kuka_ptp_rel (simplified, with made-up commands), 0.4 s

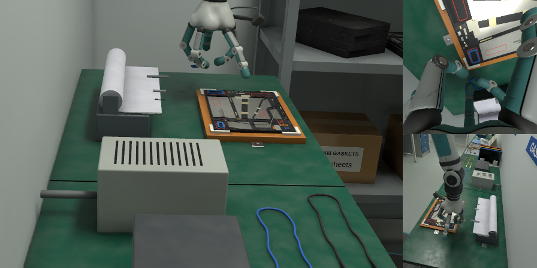R joints -6 57 103 0 20 -19, 552 56 76, 1 0 -100, 90 43 1, 24, tips 0 -18 131, 110 -36 130, 14 16 132, -13 16 132, -112 -36 129. Torso joints 866. Base. Camera 503 1506 488, 4 -93 -37, -100 -6 6

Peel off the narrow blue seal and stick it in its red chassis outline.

PTP_REL {A1 -1.84, A2 -3.08, A3 17.25, A4 -1.30, A5 -14.21, A6 16.58}
GRIP(21.4)
